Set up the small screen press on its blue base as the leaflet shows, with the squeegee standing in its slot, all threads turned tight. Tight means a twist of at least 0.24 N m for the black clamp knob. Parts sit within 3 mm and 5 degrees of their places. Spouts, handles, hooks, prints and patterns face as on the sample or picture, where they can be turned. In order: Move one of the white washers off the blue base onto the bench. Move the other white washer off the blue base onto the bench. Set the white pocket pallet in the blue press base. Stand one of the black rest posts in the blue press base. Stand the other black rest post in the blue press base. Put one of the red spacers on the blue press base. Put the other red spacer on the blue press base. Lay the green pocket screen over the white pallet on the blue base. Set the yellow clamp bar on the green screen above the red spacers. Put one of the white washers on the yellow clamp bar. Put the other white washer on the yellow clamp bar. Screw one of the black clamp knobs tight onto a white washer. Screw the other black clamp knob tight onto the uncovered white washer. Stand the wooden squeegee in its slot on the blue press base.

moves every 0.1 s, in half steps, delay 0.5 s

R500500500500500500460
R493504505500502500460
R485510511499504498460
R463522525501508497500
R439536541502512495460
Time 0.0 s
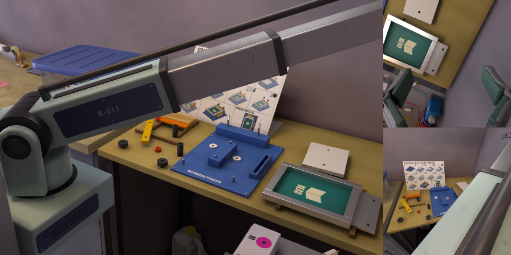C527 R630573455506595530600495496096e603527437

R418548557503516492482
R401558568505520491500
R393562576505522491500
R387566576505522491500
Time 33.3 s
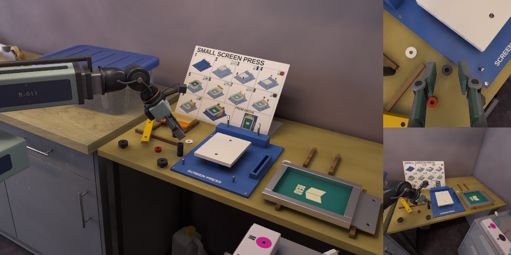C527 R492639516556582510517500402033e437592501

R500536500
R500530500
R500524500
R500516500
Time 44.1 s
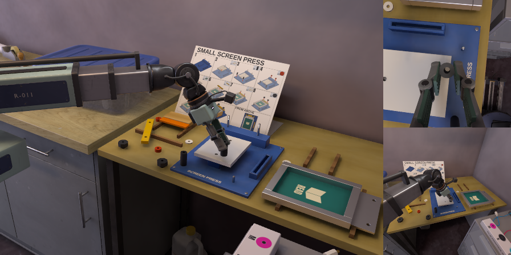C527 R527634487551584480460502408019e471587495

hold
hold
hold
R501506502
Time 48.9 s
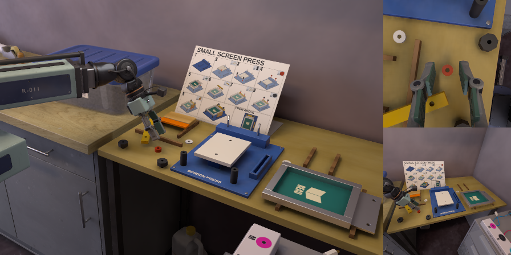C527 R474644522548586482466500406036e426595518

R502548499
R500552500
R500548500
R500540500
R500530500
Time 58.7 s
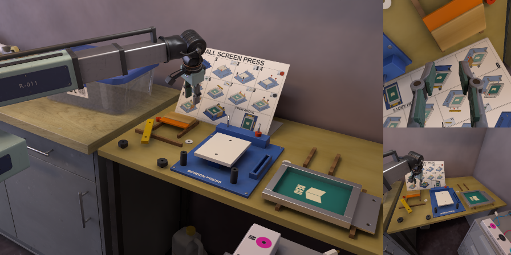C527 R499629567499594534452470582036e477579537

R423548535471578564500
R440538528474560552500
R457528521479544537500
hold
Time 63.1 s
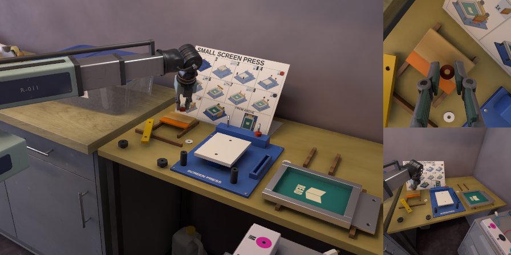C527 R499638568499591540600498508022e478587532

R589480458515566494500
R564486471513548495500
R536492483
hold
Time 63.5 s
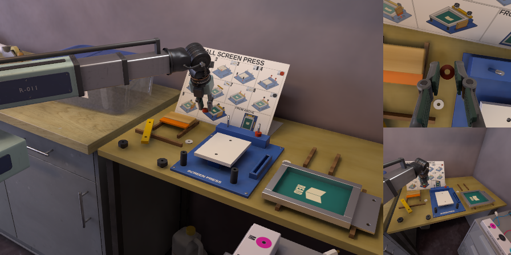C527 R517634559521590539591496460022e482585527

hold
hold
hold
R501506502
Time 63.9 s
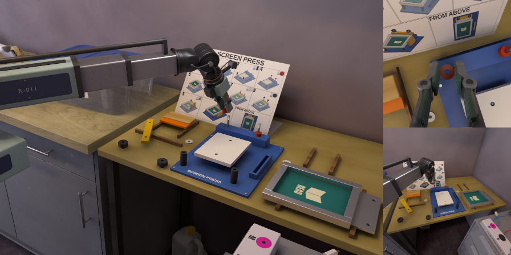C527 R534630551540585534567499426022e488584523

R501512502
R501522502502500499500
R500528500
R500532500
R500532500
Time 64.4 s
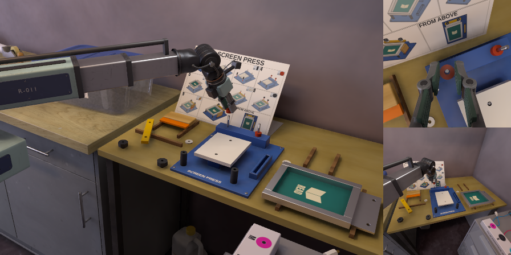C527 R535630551541585534564499423022e488584523

R500530500
R500524500
R500516500
hold
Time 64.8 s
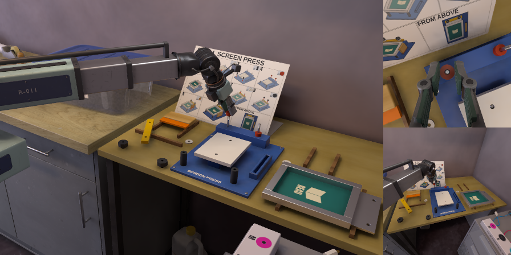C527 R535634551542584534564499423022e488587522

R500510500498500501500
hold
hold
hold
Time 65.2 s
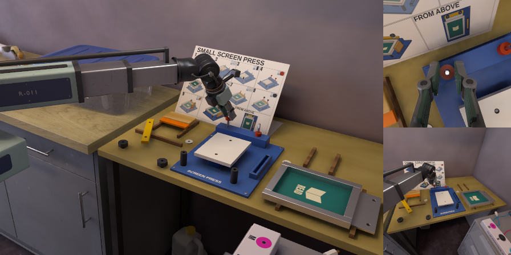C527 R535638551542584534564499423022e488590522

R500504500
R499500498
R499498498
hold
R497498499
R500504500
R500508500
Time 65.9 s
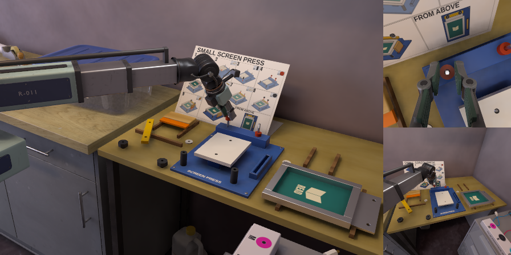C527 R535638551542584534564499423022e488590522

R500510500
hold
hold
R501504502
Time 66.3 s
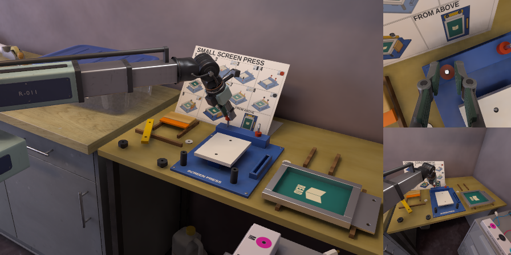C527 R535637551542584534564499423022e488590522

R501500502
R501498502
hold
R501502502
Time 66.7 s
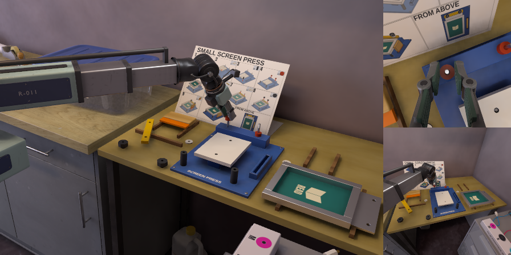C527 R535638551542584534564499423022e488590522

R500504500
R500508500
R500508500
hold
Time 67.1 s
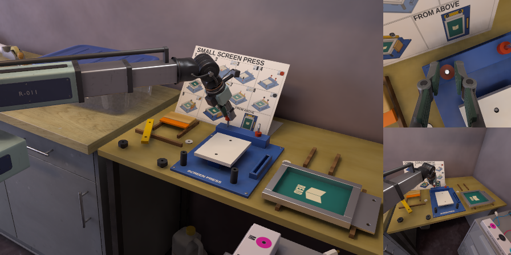C527 R535638551542584534564499423022e488590522

hold
hold
hold
R500506500
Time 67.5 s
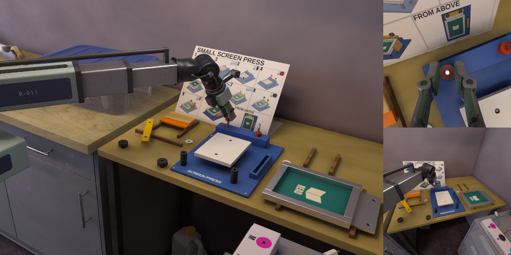C527 R535638551542584534564499423022e488591522

R500514500
R500524500
R500530500
R500530500
R500526500
hold
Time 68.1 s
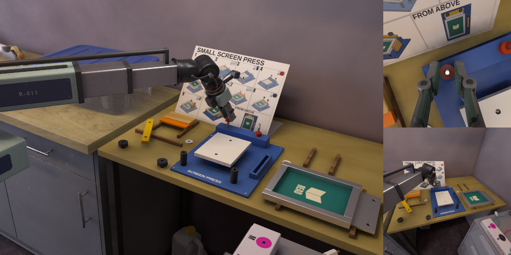C527 R535639551542584534564499423022e488592523

R500508500
hold
hold
hold
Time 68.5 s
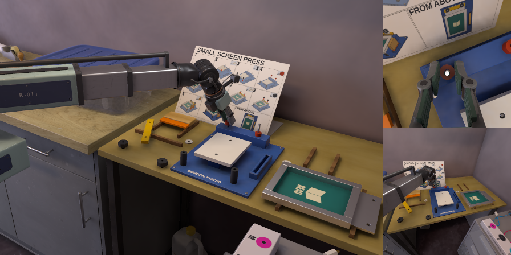C527 R535643551542584534564499423022e488596522

R500500500500500500510
hold
hold
hold
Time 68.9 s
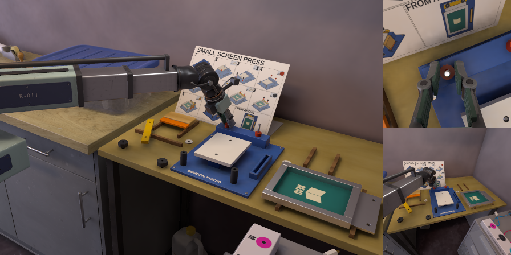C527 R535645551542584534564499423022e488596522

hold
hold
R500486500
R500470500
R500440500501500497503
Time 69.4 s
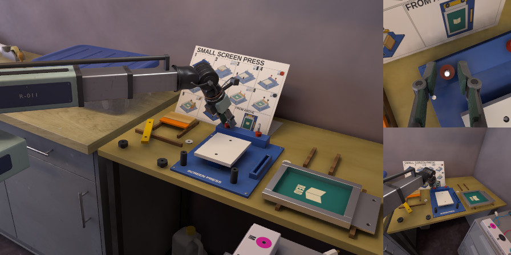C527 R535645551542584534564499423032e488596522

R502416495500498496500
R512406471493488494500
R527410441483476492500
R541436407470462491500
R552462382462450492500
R558482369458444494500
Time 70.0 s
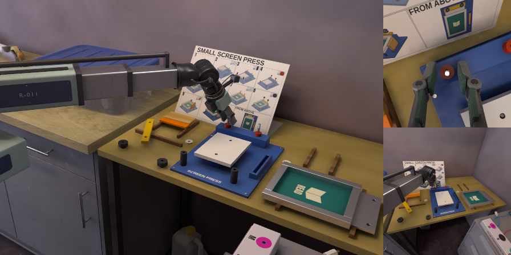C527 R535639551542584534564499423034e488590522

R561494361458440498500
R562500359459438500500
R562500359460436504500
R562500359464434507500
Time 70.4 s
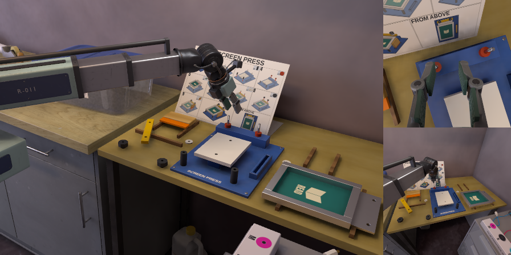C527 R539627542541585531574489433035e493579514

R560500359466434508500
R560500359470432511500
R560502359472432512500
R560500359476430515500
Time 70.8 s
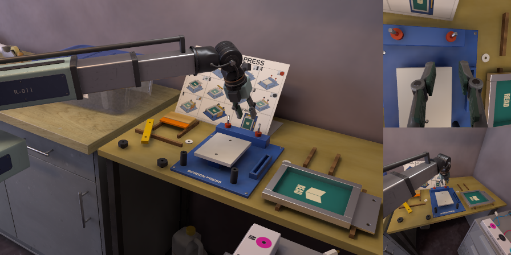C527 R549625520534591524590476464035e507576500

R560502359480428515500
R560500359484428518500
R561500361488428518500
R561500361493426520500
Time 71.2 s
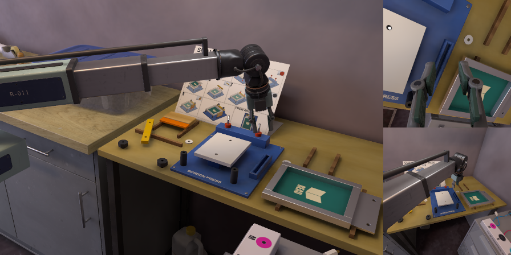C527 R558625498522596517597477503035e523573484

R561504361498426520500
R559514362503426523500
R556526370506430524500
R545554396507444521500
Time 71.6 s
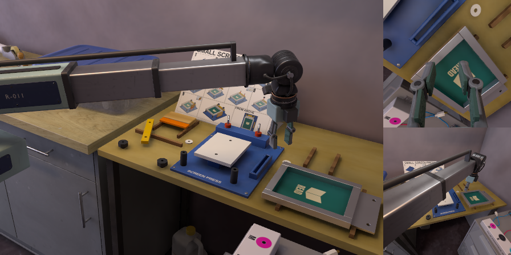C527 R567625476508599512590487542035e540572467

R530576427506462519500
R516580461503480516500
R506564482
R502540495500496506500
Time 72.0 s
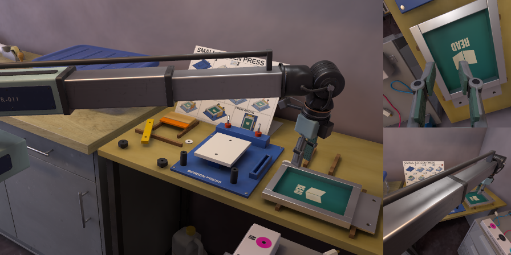C527 R577626455492599512568497574035e559573448

hold
hold
hold
hold
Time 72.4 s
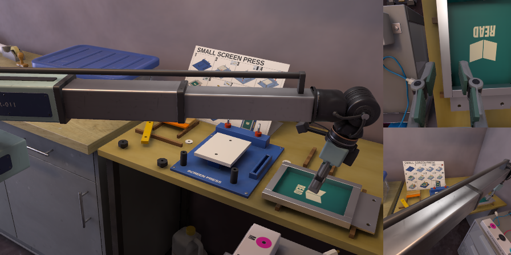C527 R582637443479597512551500586035e569584439

hold
R498510501
R499522503500502500500
R499538503
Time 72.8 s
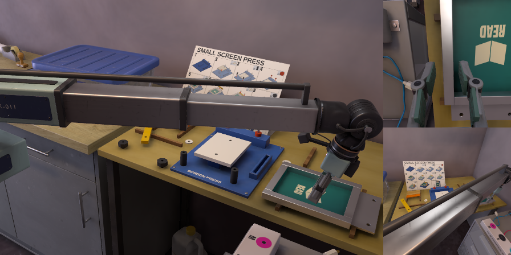C527 R582640442477597512550501587035e570586439

R499548503502502499500
R499550503
R500546500
R500538500
R500532500
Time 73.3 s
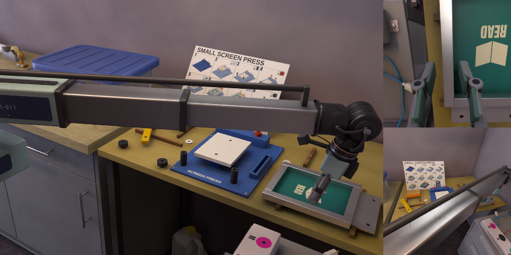C527 R582642443477597512550501586035e570587439

R500520500
hold
hold
R500500500500500500465
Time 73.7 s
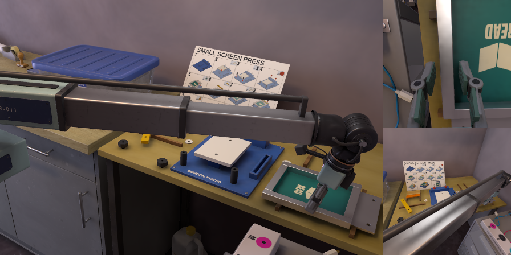C527 R582651443478597513551500586035e569595439

hold
hold
hold
hold
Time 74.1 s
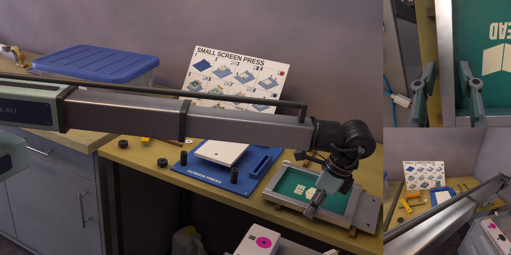C527 R582653443478597513551500586035e569598439

hold
hold
hold
R500488500
R497474499500498500500
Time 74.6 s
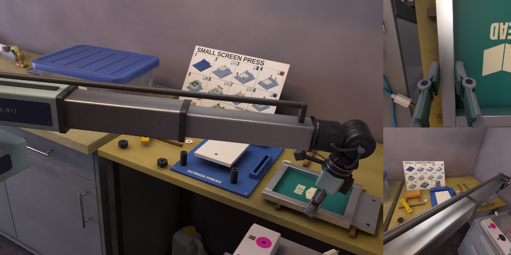C527 R582653443478597513551501586021e569597439

R484450498500490500500
R464430498502478499500
R438424496502462499500
R417428498502446499500
R405438516502432499500
R403448539502422499500
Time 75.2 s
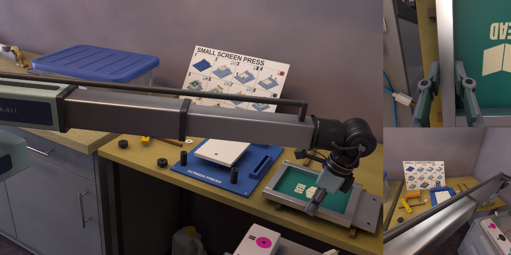C527 R581650443477597512550501587021e569595439

R412460563503418501500
R421470581503416501500
R431480594503418501500
R442486603503420501500
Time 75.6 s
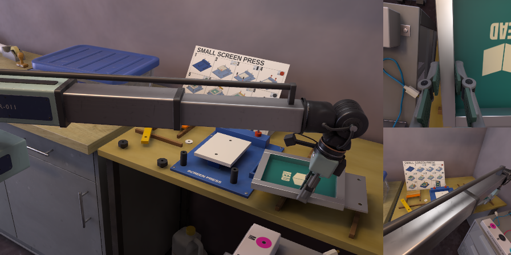C527 R570639443476597507526500596021e559585442

R451488610503424501500
R460490615503428501500
R469492617503434501500
R479492620503440501500
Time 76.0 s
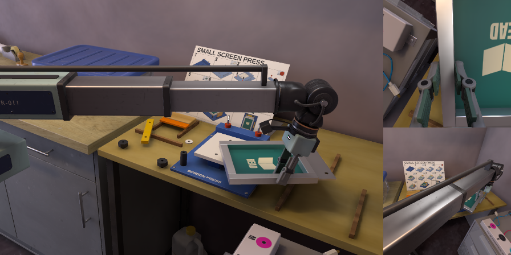C527 R557633454475597496481499598021e546580458

R488492620503446501500
R497494621503452503500
R503494620503456501500
R505494615503460501500
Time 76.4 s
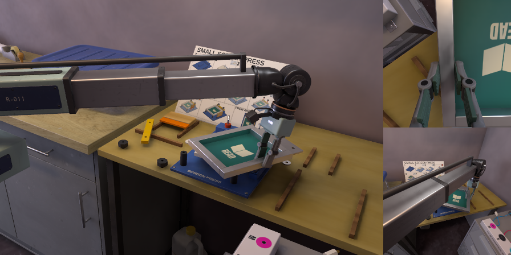C527 R550632471478597487444499583021e538579478

R505496594501468502500
R505496568501476502500
R504498540
R501498519
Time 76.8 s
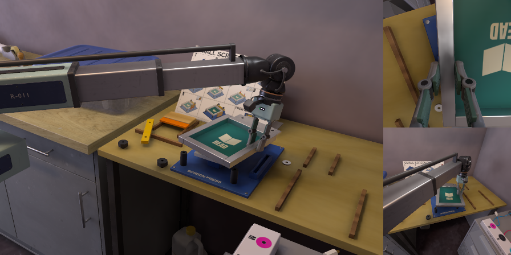C527 R549631490482597482423497564021e534578497

hold
hold
hold
R500502500500500500500
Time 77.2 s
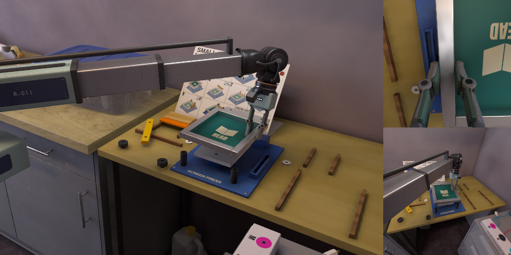C527 R550631503484597479414497551021e534578509

R500508500499500498500
R499512498498500496500
R497516499498500494500
R497520499
R498526501
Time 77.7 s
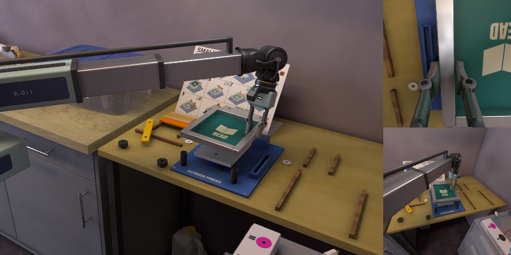C527 R550630504485597479414497551021e534577510

R500526500
R500524500
hold
R500508500
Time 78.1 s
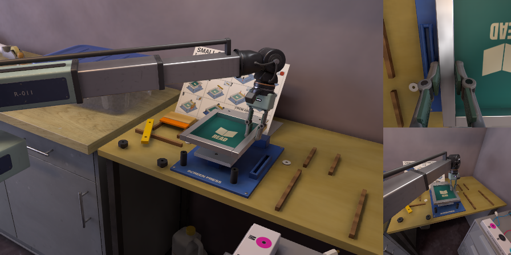C527 R549633504487597478414500551021e532580510

hold
hold
hold
R500504500
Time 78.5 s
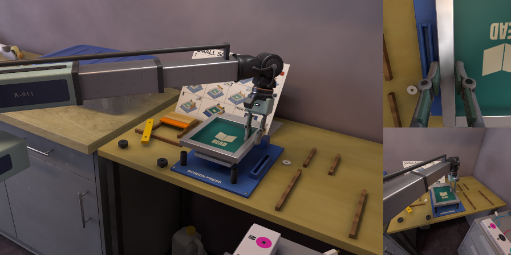C527 R549636504488597478414500551021e532582511

R500510500
R500518500
R500526500
R500528500
R500526500
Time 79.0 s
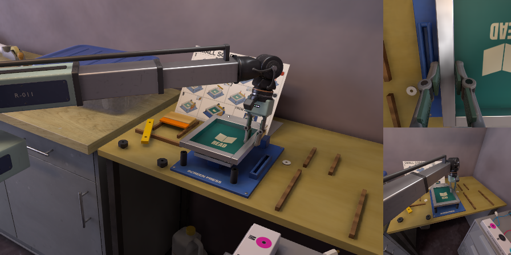C527 R549637504488597478414500551021e532583510

hold
hold
R500502500
hold
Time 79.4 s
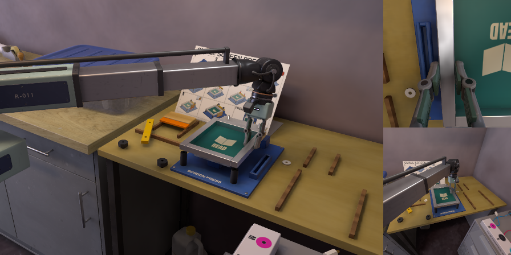C527 R550641504488597478414500551021e532587510

hold
hold
R500502500500500500510
hold
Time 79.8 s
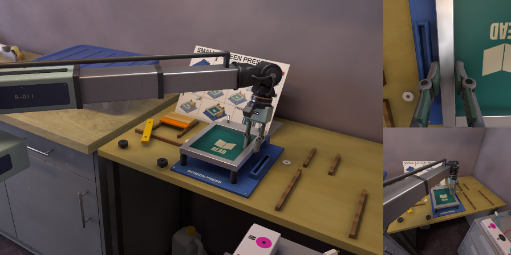C527 R550643504487597478414500551021e532588511

hold
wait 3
R500498500
R500498500500500500469
hold
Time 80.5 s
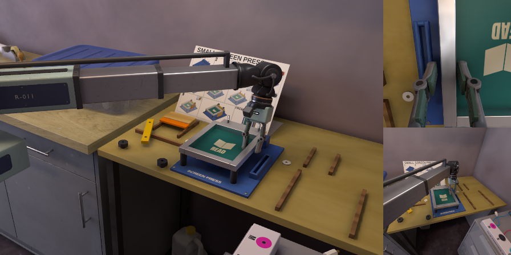C527 R550643504487597478414500551031e532589511

R500498500
hold
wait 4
R500498500500500500510
R500498500500500500509
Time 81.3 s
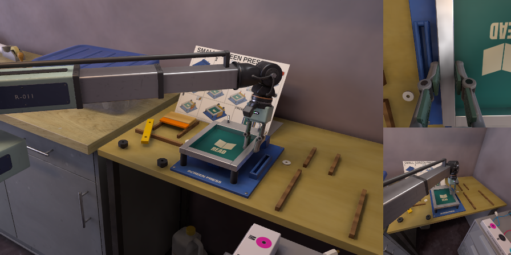C527 R550643504487597478414500551021e532588511

hold
hold
hold
hold
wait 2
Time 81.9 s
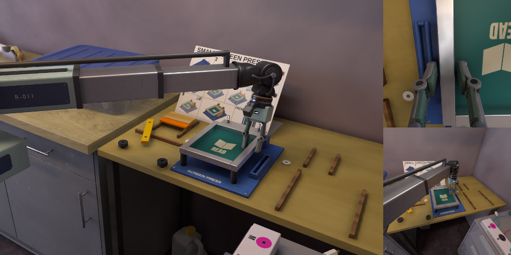C527 R550642504487597478414500551030e532588511

R500492500
R500480500
R500460500
R500446500
R500444500
R500454500
R500472500
hold
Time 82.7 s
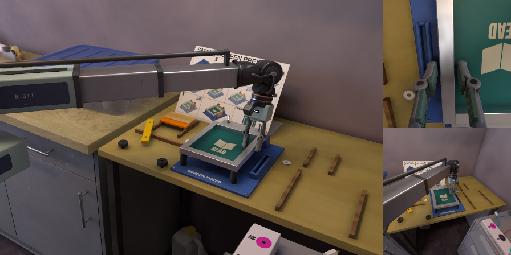C527 R550640504487597478414500551030e532586511

hold
hold
hold
hold
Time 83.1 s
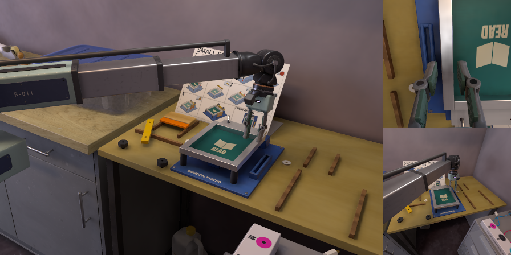C527 R550632504487597478414500551030e532579511

B500509500
B500525500
R496498502 B500541500
B500550500
B500549500
